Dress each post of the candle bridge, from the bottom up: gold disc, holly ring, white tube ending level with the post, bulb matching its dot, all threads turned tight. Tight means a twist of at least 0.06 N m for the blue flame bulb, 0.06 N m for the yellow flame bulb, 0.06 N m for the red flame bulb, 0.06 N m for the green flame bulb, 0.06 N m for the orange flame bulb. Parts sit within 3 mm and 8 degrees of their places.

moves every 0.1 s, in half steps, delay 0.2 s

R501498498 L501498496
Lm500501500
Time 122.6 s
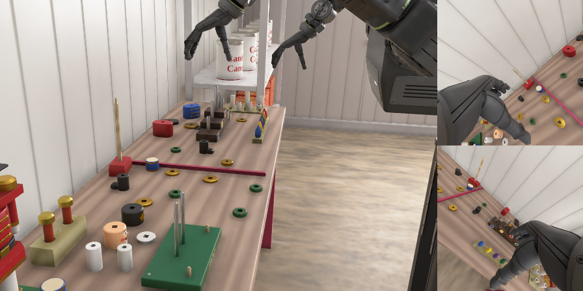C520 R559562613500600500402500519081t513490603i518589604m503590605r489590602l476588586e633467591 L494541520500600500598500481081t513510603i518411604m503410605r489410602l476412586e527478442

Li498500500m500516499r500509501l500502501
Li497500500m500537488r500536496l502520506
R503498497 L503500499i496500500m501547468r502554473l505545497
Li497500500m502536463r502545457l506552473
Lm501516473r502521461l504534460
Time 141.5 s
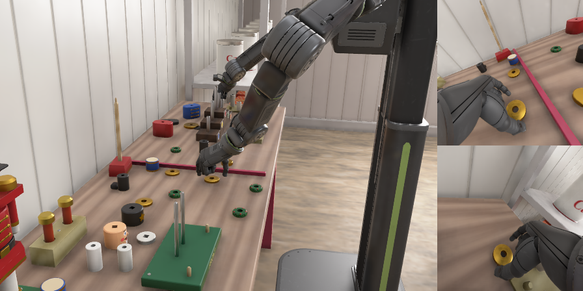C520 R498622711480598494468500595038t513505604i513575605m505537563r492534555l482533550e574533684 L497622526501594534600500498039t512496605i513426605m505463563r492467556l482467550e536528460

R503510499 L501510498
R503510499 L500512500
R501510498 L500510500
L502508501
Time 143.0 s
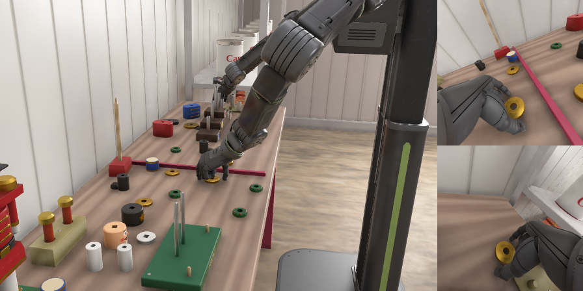C520 R498625711480598493468500595037t513505604i513573605m505537563r492534555l482533550e573535683 L497625526501594534600500498038t513495605i513427605m505463563r492467556l482467550e536530462

Rt500504500i500495500 Lt500496500i500505500
Ri500495500 Li500505500
Rt500505500i500495500 Lt500496500i500505500
Rt500505500i500495500 Lt500496500i500505500
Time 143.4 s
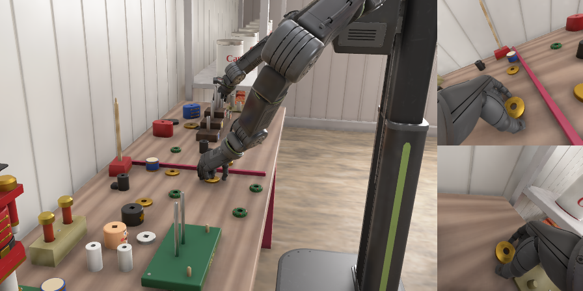C520 R498625711480598493468500595030t513509604i513567605m505537563r492534555l482533550e572535683 L497625526501594535600500498032t513493605i513433605m505463563r492467556l482467550e536530462

Ri500495500 Lt500496500i500505500
Rt499505500i500495500 Lt499495500i500505500
Rt499503500i500497500m500500499 Li500506500
Rm500500498r500500499l501500499 Lt499499500i500502500
Rt500504499i500496499r500500498 Lt500497500i500504499m500500499r500500499
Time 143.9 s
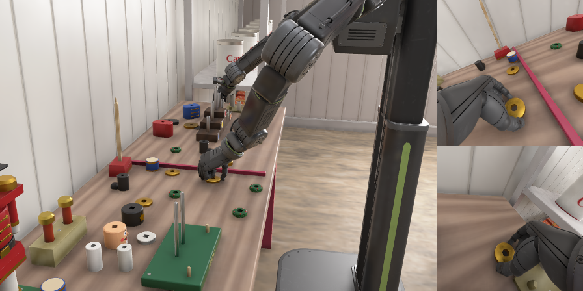C520 R498625711480598493468500595026t513511605i513563606m505536562r492534555l482533550e572535683 L496625526500594535600500498027t513489605i513437606m505463562r492467556l482467550e536530462

Rm500500498l500500498 Lt500496500i500505499m500500498r500500498l501500499
Rt500504500m500500498 L503504499m500500497l501500498
Lr500499498
R503502499
hold
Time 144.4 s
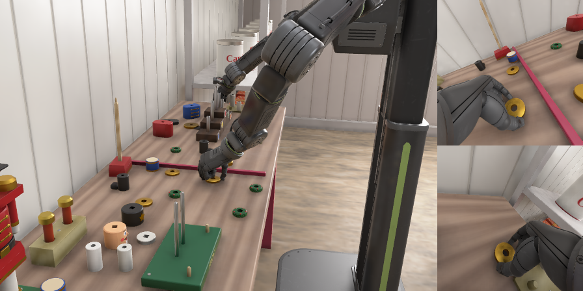C520 R498625711480598493468500595026t513511604i512563605m505537560r492534553l482533548e572535683 L496625526501594535600500498026t513489605i513438605m505463560r492467554l482467548e536530462

hold
hold
hold
hold
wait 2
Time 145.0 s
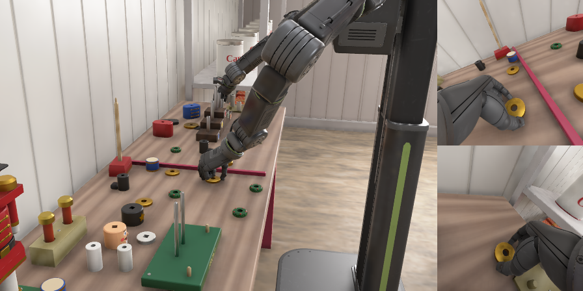C520 R498625711480598493468500595025t513512605i512563605m505537559r492534553l482533548e572535683 L497625526501594535600500498026t514489605i513438605m505463559r492466553l482467548e536530462

L502502501
R500498500 L502500501
R500496500 L502498501
R500492500 L502494501
R503486499 L503488499
R503480499 L503482499
R503476499t499503500r500501499 L503478499
R503476499t500503500i501497500 L502476501t499497500i500503500
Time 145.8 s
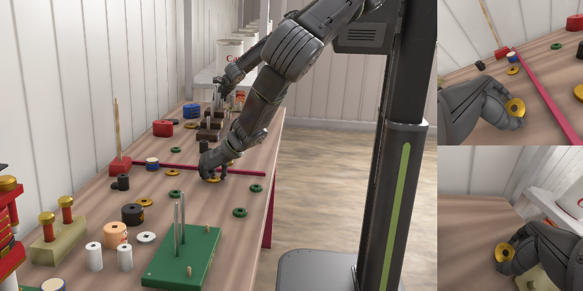C520 R498624711480598493468500595025t513512605i512563605m505537559r492534553l482533548e573534683 L496624526501594534600500498026t513489605i512438605m505463559r492466553l482467548e536529461

R503478499 L500478500t499497500i500503500
R503482499t500502500i500500501m500500503r500499503l501500502 L500482500i500501500m500500503r500501503l500500502
Rt500505500i499497501r500499503 Lt500494500i500504500
Rt500505500m500500503 L501494498t500494499i500504500l500500502
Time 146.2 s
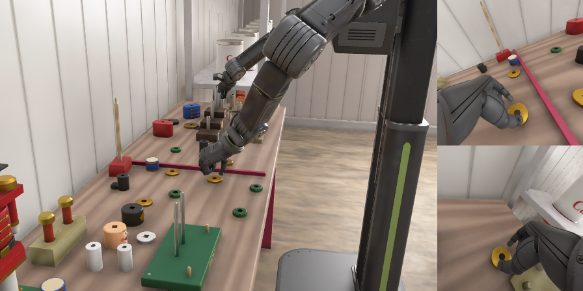C520 R498620711480598493468500595019t513516605i513559605m505536559r492534553l482533548e575532685 L497620526501594534600500498019t512484605i513443605m505463559r492466553l482467548e537527460

Rt500505500i500494500l500500501 Lt500494499i500504500
Rt500505500i501493500 Lt500495500i500504500
Rt500505500i501493500 Li500504500
Rt500505500i501493500 Lt500497500i500504500
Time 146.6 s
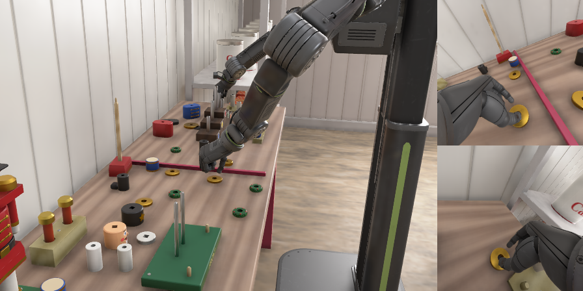C520 R498619711480598493468500595012t513521605i513555606m505536562r492533555l482533550e575531686 L496620526501594534600500498011t513478604i513447605m505464562r492467556l482467550e537526459

Rt500505500i501493500 Lt500495500i501505500
Rt500505500i501493499 Lt500495500i501505500
Rt499505500i500494499 Li501505500
Rt500505500 Lt500495500i500505500
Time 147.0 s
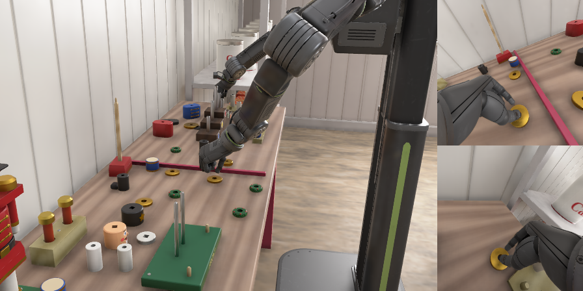C520 R498619711480598493468500595002t513527605i514547606m505536562r492533555l482533550e575531686 L496620526501594534600500498004t513474604i513452605m505463562r492467556l482467550e537526459

Rt500505500 Lt500495500i500504500
Rt500506500
Rt500503499i500497499 Lt500502501i500495501
Rt500504499i501496499m500500498r500500499l500500499 Lt499516503i498479503
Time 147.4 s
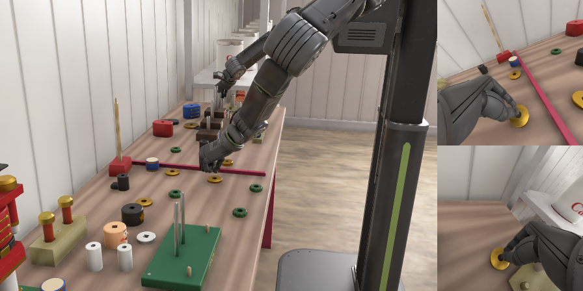C520 R498619711480598493468500595000t513532605i514543605m505536562r492533555l482533550e575531686 L496620526501594534600500498000t513468605i514457606m505463562r492467556l482467550e537526459

Rr500501498 Lt500531501i499468501
Rm500500498r500500498l500500498 Lt501532499i500462497
Rt500504499m500500498r500501498 Lt500529496i500474496
Rr500500499 Li500484496
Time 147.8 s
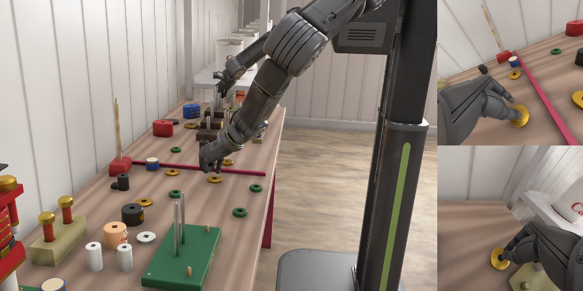C520 R498619711480598493468500595000t512533605i514542605m505536561r492534555l482533549e575531686 L496620526501594534600500498018t512482608i512439608m505463562r492467556l482467550e537526459

hold
hold
Li500499500
hold
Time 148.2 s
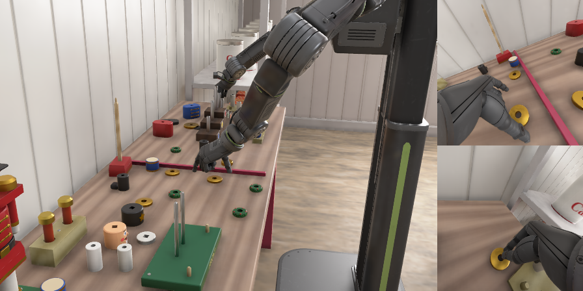C520 R498619711480598493468500595000t512533605i515542605m505536559r492534553l482533548e575531686 L496620526501594534600500498061t512510603i513411603m505463562r492467556l482467550e537526459

Rt501502499i499500500
Rt500491501i498513502
Rt500479502i498529502m500500502
Rt500464500i499537500m500500503r500500502l500500501
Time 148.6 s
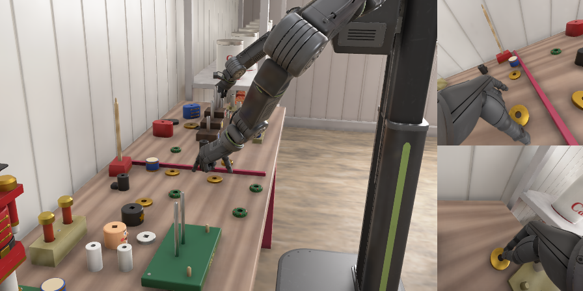C520 R498619711480598493468500595000t513532605i514545606m505536559r492534553l482533548e575531686 L496620526501594534600500498061t512511603i513411604m505463562r492467556l482467550e537526459

Rt501468498i500535497
Rt500476497
Rt500487497i500514496r500500501l500500501
hold
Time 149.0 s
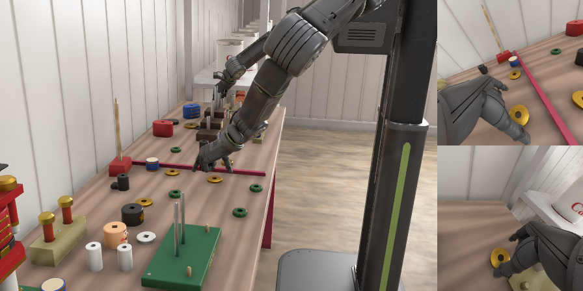C520 R498619711480598493468500595050t513496605i513581606m505536562r492534555l482533549e575531686 L496620526501594534600500498061t512511603i513411604m505463562r492467556l482467550e537526459

hold
hold
R501500498t500507501i500497500 L502502501t501492501i500503501
R501502496t500510498i500492495 L504504501t501489498i500509501
R501506496t500514493i500490491 L506506502t500486493i500511497
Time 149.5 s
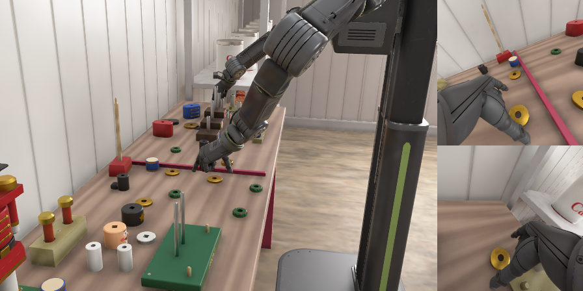C520 R498619711480598493468500595058t513490603i513585605m505536562r492534555l482533550e575531686 L496620526501594534600500498061t512511603i513411604m505463562r492467556l482467550e537526459

R501506496t500512488i500492488 L506506502t500489489i500511492
R501506496t500504494i500499494 L506506500t500497494i500506492
R501506496t500502497i500500499 L506506500t500497495i500503494
R501506496t500503500i500496499m500500499r500500499l501500499 L506508500t500499498i500501498
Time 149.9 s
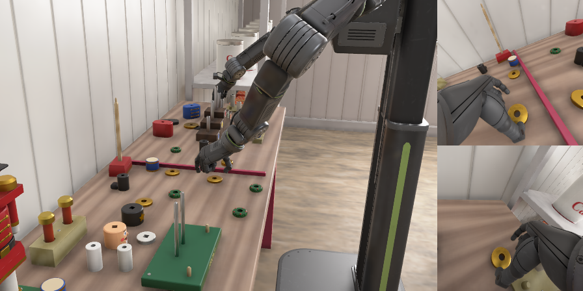C520 R498620711480598493468500595037t513505598i513573598m505536562r492534555l482533550e575532685 L497620526501594534600500498039t513495598i513424602m505463562r492467556l482467550e537527460

R503506497t500502497i500498497m500500501r500500501l501500500 L506508502t500494498i500504501m500500499r500499499l500500499
R503506497t500501500i500499500m500501500r499500500 L506506502t500499499i500502498m499500500r500499500l500501500
R501506496t500504499i500497500m500500498r500500498l500500499 L506506502t500498500i500503499m499500500l500501500
R501506496t500499501i500499500m499500500r499500500l500500501 L506506502t500497500i500504498m500500498r500500498l500500499
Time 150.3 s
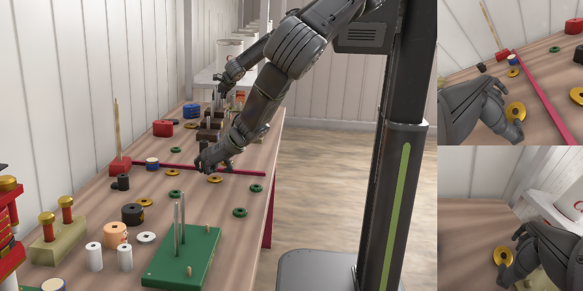C520 R498622710480598493468500595032t513508594i513570594m505536562r492534555l482533549e574533684 L498622526501594535600500498033t513491593i513428597m505463562r492466555l482467550e537528460

R501504496t500502500i500496498m500500499r500500499l500500499 L504506501t500500499i500499500m501500500r500501500l500499500
R501502496t500502500m500500497r500500498l500500498 L504504501t500502499i500499498
Rm501500497 Lr500500501
Rm500500497r500500498 L503500499m500500501
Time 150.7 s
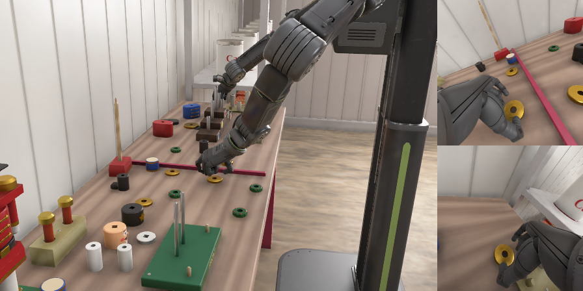C520 R498623710480598493468500595030t513509594i513568594m505537561r491534554l482533549e574534684 L498623527501594534600500498030t513490593i513430595m505463561r492466555l482467549e537529461

Rt500496499i500504500m500500504r500500502l500500501
Rm500500504
Rr500500502
R500504500t500499499r500500502l500500501 L502504501
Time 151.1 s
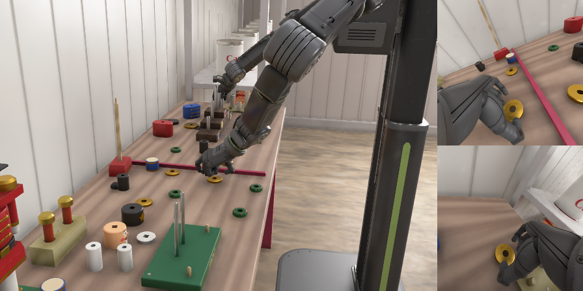C520 R498623709480598493468500595030t513510594i513569593m505537560r492534553l482533548e574534684 L499623527501594534600500498033t513492592i513429593m506464562r492466555l482467550e537529461

R500514500r500500501l500500501 L502512501
R501522498500498500500 L502520501498500499500
R501524498l501500501 L500522500
R503520499 L501520498
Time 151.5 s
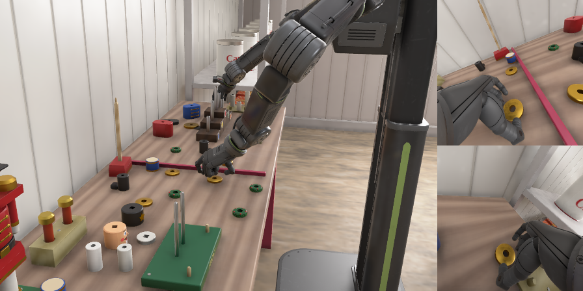C520 R498624710480598493468500595033t513508592i513571593m505537562r492534555l482533549e573535683 L499624527501594535600500498033t513492592i513429593m506464562r492466555l482467550e537530461

R503516499 L503516499
hold
hold
L502502501
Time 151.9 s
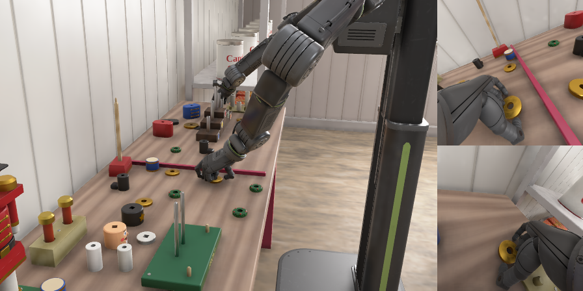C520 R498628709480598493467500594033t513508592i513571593m505537562r492534555l482533550e572537681 L498628527501594534600500498033t513492592i513429593m506464562r492466555l482467550e537532462

Rt500499500
Lt501500500
Li500499500
R500502500501500498500t500503499i500498498 Lt500497499i500502499
R500502500505500485500t500505498i500495498 Lt500495499i500505499
R498502499509500471500t500505499
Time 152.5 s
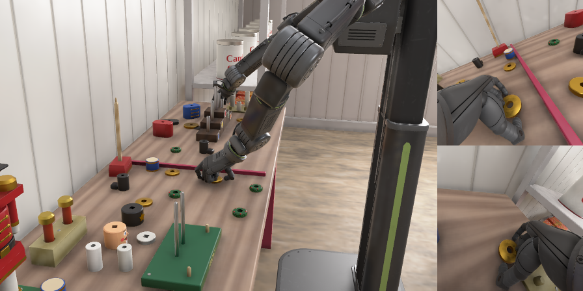C520 R498628709481598493467500594033t513508592i513570593m505537562r492534555l482533550e572537681 L499628527501594534600500498033t514492592i513429593m506464562r492466555l482467550e537532463

R499500497510500468500i501496500 Lt500497499
R501500498509500471500t500505500i500495500 L501500498t500495500i501505500
R501500498506500481500 Li501505500
Rt500501500i500499500 Lt499500500i500501500
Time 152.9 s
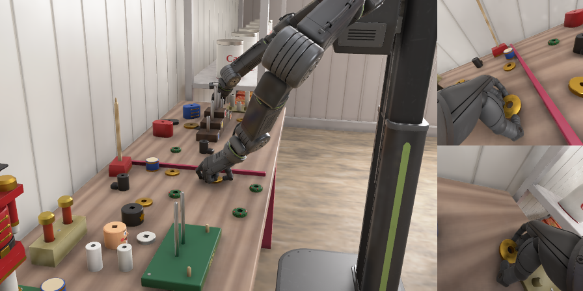C520 R498629710494600498467500594026t513512591i513566591m505537562r492534555l482533550e568538679 L498628527501594534600500498026t514487591i513434592m506464562r492466555l482467550e537533463

Rt500502499i500496499m500500499r500500499l500500499 Lt500498499i500503498m500500499r500500499l500500499
Rt500503499m500500497r500500497l500500498 Lt500496499i500504498m500500497r500500497l500500498
Rt500504499i500495499 Lt501495499i501505499l501500498
R503500499m500500497l500500498 Lm500500497l501500498
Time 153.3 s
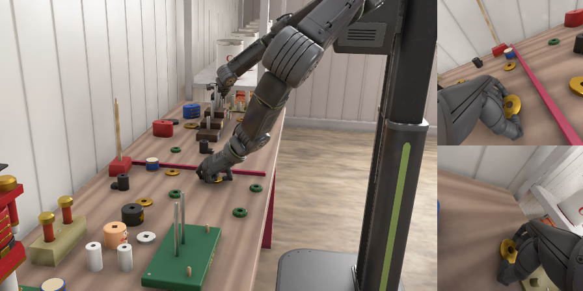C520 R498629710500600500467500594024t513514590i513565591m505537561r492534554l482533549e565538677 L498628527501594534600500498025t513487591i513436591m506463561r492466554l482467549e537533463

R503498499m500500497r500500498l500500498 L502498501m500500497r500500498l501500498
R503494499r500500498 L502496501i500504499r500500498
R503492499m500500497r500500498l501501498 L502492501m500500497r500500498l500500498
R503490499 L500490500
R502490501m500500498r500501498l500501498 Lm500500498r500499498l500500498
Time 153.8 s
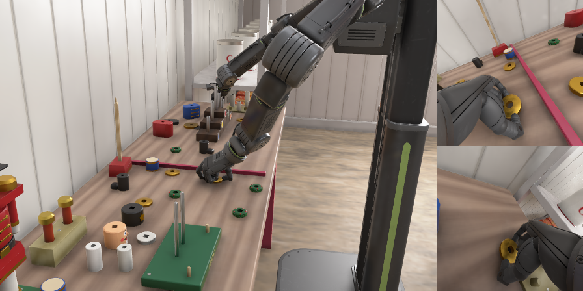C520 R498628710500600500467500594024t513514590i513564591m505537557r492533551l482533546e565538677 L499628527501594534600500498024t514486590i513436591m506463557r492466551l483467546e537532462

L501494498
hold
hold
Rm500501499r500501499 Lm500499499r499499499l500499500
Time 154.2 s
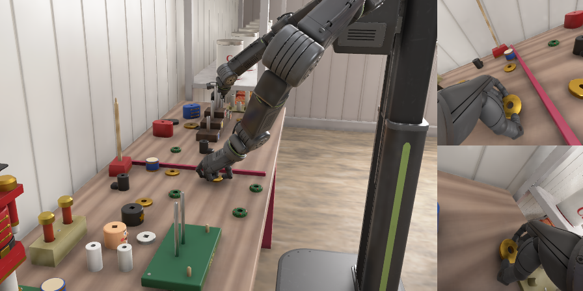C520 R498627710500600500467500594024t513514590i513564591m505537555r492534549l482534544e565537678 L498627527501594534600500498024t514486591i513436591m506463555r492466549l482467544e537532462

hold
R498500499499500504500
R491500501499502508500
R485502501496502518500
R484502503491502527500
R487504502488500536500
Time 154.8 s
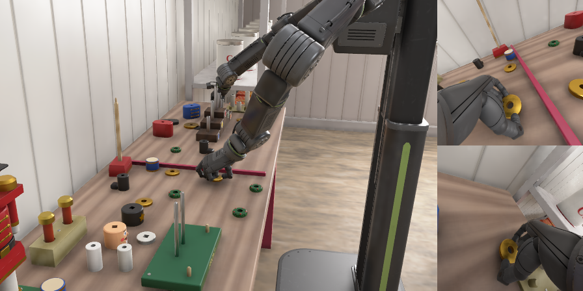C520 R497627710498600499467500594025t513514590i513564591m505538554r492535548l482534544e565538677 L498627527501594534600500498024t514486591i513436591m506462554r491465548l482466544e537532462

R495504503486500544500
R500502500486500544500e537506516
R504500499486500542500
R503498499489500534500
